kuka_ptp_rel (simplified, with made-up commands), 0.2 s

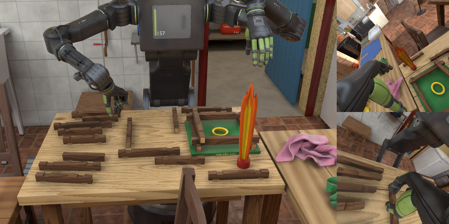R joints 74 51 -89 92 114 -93 -114, 375 -243 88, 0 0 -100, -89 45 0, 26, tips 15 26 124, 24 68 125, 7 68 125, -10 40 66, -21 39 60. L joints 72 57 -42 121 66 -102 50, 455 258 325, 0 0 -100, -100 -2 0, 96, tips 15 12 123, 21 -106 124, 4 -106 125, -13 -107 122, -28 -104 102. Torso joints 444. Base. Camera 1632 -93 733, -89 4 -46, 5 100 -1

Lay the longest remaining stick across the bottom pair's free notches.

R: PTP_REL {A1 0.33, A2 3.73, A3 -2.14, A4 0.37, A5 -3.17, A6 -3.49, A7 -10.74}
R: GRIP(26.7)
L: PTP_REL {A1 0.06, A2 -0.03, A3 0.01, A4 -0.06, A5 0.03, A6 -0.04, A7 -0.03}
